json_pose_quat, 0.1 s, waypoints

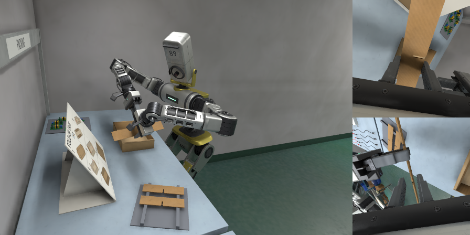R 390 96 213, 0 71 -71, 0 -71 -71, 24. L 436 144 172, -1 -71 -71, 0 -71 71, 43. Base. Camera 901 947 615, -62 -70 -36, -77 63 9
{"right": {"position": [0.390, 0.096, 0.213], "rotation": [0.384, -0.923, 0.001, -0.001], "gripper": 0.024}, "left": {"position": [0.436, 0.144, 0.172], "rotation": [0.383, 0.924, -0.003, -0.003], "gripper": 0.043}, "base": [0.000, 0.000, 0.000]}

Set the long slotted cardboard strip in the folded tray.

{"right": {"position": [0.390, 0.118, 0.191], "rotation": [0.384, -0.924, -0.002, -0.001]}, "left": {"rotation": [0.380, 0.925, -0.003, -0.001], "gripper": 0.033}}
